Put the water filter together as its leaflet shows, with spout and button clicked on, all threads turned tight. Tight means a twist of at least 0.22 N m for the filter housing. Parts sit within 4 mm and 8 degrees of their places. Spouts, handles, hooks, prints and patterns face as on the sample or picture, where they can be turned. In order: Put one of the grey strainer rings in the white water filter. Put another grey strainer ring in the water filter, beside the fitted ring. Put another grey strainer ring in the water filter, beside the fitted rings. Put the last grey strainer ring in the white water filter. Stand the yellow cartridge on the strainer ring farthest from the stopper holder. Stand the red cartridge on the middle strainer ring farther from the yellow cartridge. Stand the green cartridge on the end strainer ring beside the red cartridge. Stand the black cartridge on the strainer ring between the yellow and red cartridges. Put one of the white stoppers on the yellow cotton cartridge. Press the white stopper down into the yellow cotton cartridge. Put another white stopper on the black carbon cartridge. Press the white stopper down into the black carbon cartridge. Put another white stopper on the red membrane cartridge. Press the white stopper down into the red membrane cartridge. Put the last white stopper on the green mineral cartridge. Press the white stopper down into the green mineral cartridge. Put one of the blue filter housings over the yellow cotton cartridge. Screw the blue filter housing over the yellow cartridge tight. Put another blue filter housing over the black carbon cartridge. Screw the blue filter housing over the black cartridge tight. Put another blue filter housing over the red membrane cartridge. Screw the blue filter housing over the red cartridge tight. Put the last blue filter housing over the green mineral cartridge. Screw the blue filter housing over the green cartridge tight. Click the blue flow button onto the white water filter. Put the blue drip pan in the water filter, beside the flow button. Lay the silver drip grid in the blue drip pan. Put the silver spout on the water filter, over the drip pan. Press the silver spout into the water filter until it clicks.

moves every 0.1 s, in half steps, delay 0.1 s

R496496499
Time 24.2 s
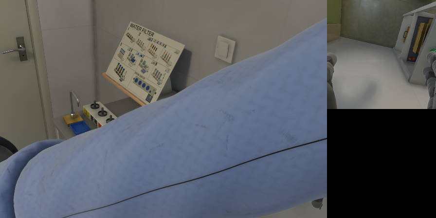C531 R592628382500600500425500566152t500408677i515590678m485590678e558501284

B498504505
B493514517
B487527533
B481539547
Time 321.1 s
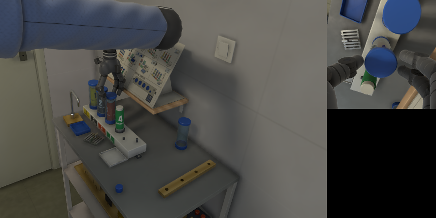C531 R454656535500600500554500584062t500457677i515541678m485541678e503551442

R498498498
hold
R496498497
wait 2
R498492498
R498482498e499482506
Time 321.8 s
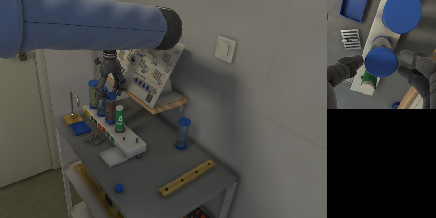C531 R454656535500600500554500584062t500457677i515541678m485541678e504551442

R496482497500474500500e499474508
R496488499500436498500e499476504
R496496497500410498500e497476508
R498496500500402500500
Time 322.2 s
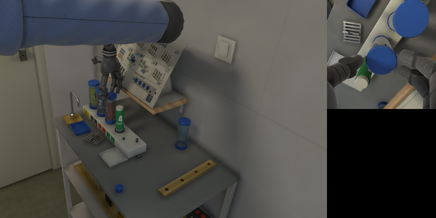C531 R454654535501600500527499596062t500457677i515541678m485541678e504547442

R498496500500400500500
R498496498500398500500
R496498497500398500500e495476509
R498498498500398498500
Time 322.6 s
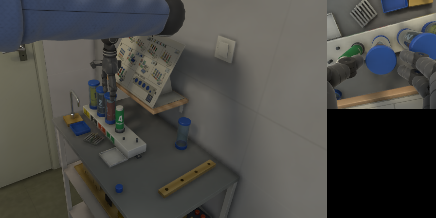C531 R454654535500600501456500590062t500457677i515541678m485541678e504541443

R496496499500396498500
R496496497498396500500e490474511
R496496499498396500500
R498498498500396500500
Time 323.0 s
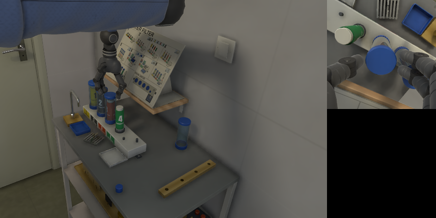C531 R453654535500600500406500535062t500457677i515541678m485541678e503535445

R498498498500396500500e491468509
R500496498500398500500
R498494500500398498500
R496498497500396498500
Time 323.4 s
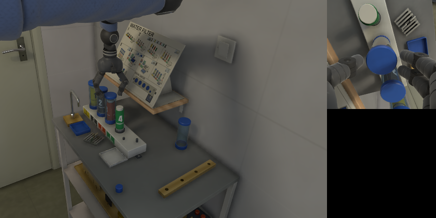C531 R454654535500600500408500461062t500457677i515541678m485542678e502528446

R496496499500396500500e488466510
R496496499500398500500
R496496497500398500500
R498496498500396500500e480462513
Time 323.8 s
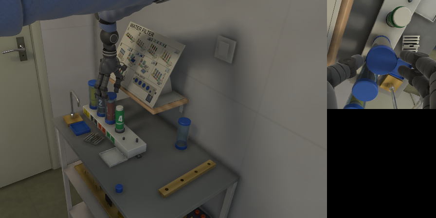C531 R453654535501600500459501409062t500457677i515541678m485542678e500520448

R498496498500394500500
R496496497500394500500
R496498497500392500500
R498498500500392500500
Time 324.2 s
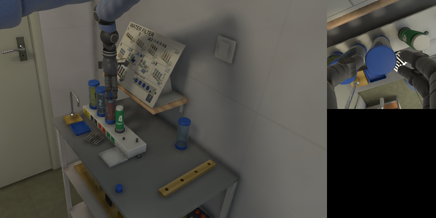C531 R453654535500600500535500406062t500457677i515541678m485542678e496512450

R498498500500392500500e467462517
R498496498500392498500
R496498497500408500500
R496504497500448500500e489502508
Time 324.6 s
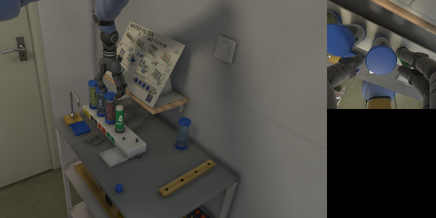C531 R454654535501600500591499458062t500457677i515541678m485542678e490502453

R498510498500482500500t500505500i500495500m500495500e504524503
R500510500e510532499
R498506498t500505500i500495500m500495500e510534499
R496500499t500499500i500494500m500495500e510528498
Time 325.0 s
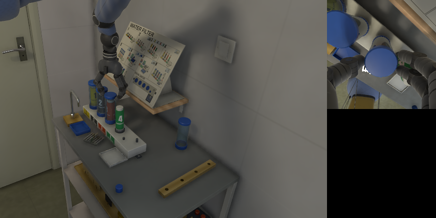C531 R454656535500600500596500472055t500460677i515538678m485538678e490504453

R498498498500502500500t500499500i500494500m500495500e510528498
R496498499500504500500i500494500m500495500e508528499
Ri500500499m500495500e506522499
R496498499t500502500i500497499m500499500
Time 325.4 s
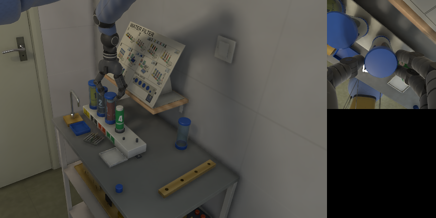C531 R454656535500600500596500471052t500459677i515534679m485534678e492508452

Rt500510498i500491498m500493498
Rt500518496i500486497m500488497
Rt500520495i500483496m500485496
R496496497500516500500m500485496
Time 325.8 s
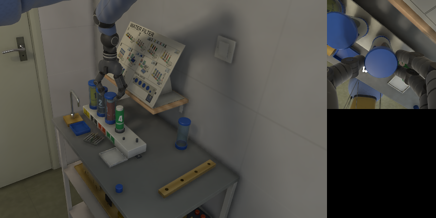C531 R454657535500600500596500471049t500462676i515533678m485533678e493509452

R496496497500556500500t500519495i500482496m500484496
R496496499502592500500
R496496499502606500500
R496496499500610500500
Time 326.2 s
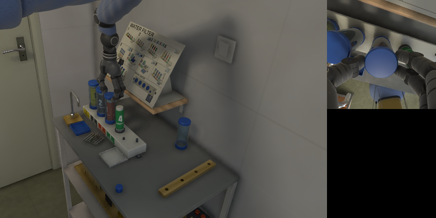C531 R454657535500600501573500431048t500462676i515533678m485533678e496513450

R498496500500608500500
R496496499500604500500e513540494
R498494500502602500500
R498494500502604500500
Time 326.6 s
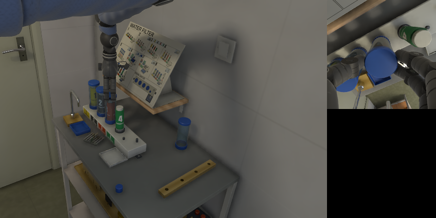C531 R453657535500600500504500400048t500462676i515533678m485532678e499522448

R498494500500604500500
R498494500500604500500
R498494500502604500500e505532497
R498494500502604500500
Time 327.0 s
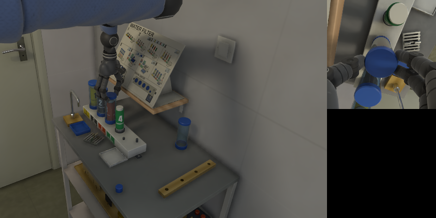C531 R453657535500600500434500424048t500462676i515533678m485533678e502531446

R498494498500602500500
R498494498500602500500
R498494498500604498500
R498492498500604498500
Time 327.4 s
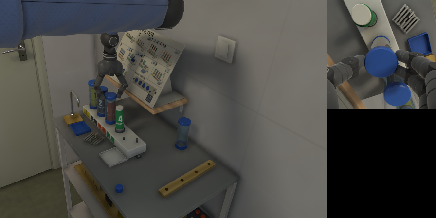C531 R453657535500600500401500489048t500462676i515533678m485533678e503537444

R498492498500604500500e498528498
R498492498500604500500e498522498
R498492498500604500500
R496492497500602498500
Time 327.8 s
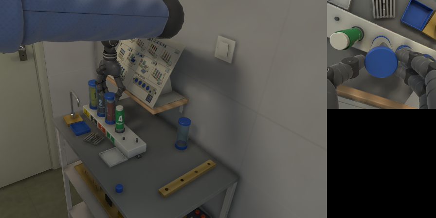C531 R454657535500600500421500561048t500462676i515533679m485533678e504543443

R496492497500602498500
R496492497500602500500
R496492497500600500500e494522499
R496492497500598500500e494518501
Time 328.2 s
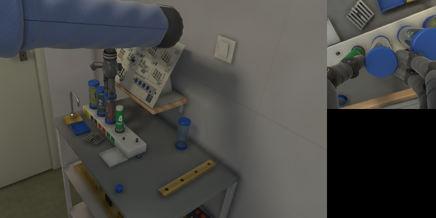C531 R454657535500600500483500599048t500462676i515533679m485533678e504550442

R496492497500598500500e494520501
R496492497500596500500t500516496i500486496m500487496e494518501
R496490499500564500500t500506499i500494499m500495499e493500507
R494488499500526500500t500499500i500501500m500501500e495484509
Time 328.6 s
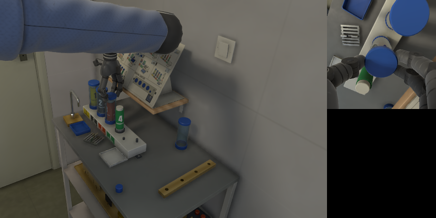C531 R454657535500600500549500587048t500462676i515533679m485533678e504554441

R494484497t500498500i500502500m500502500
R494480497500496500500t500497500i500503500m500503500
R496486497500464500500t500496500i500504500m500503500
R498494500500426498500i500508500m500507500
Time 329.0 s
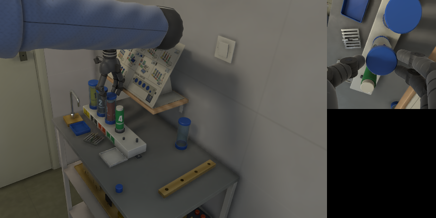C531 R453655535500600501550499586055t500459677i515536679m485536679e504551441

R498498500500406498500t500499500i500506499m500506500
R496498499498402500500i500503499m500504500e495476509
R498498498498400500500
R498496498500398500500
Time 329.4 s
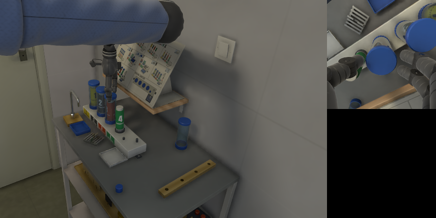C531 R453654535500600500485500599062t500457677i515542678m485542678e504547442

R496496497500398500500e497478506
R498496498500396498500
R496498499500396498500e492470511
R496498499500396500500
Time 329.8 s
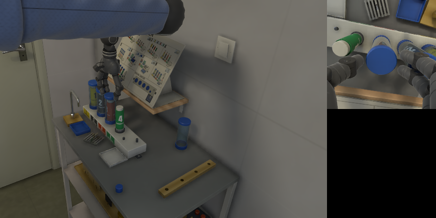C531 R454655534501600500421500562062t500457677i515542678m485542678e504541443

R496494499500398500500
R498496498500398500500
R498496498500396498500e490472513
R498498498500396500500
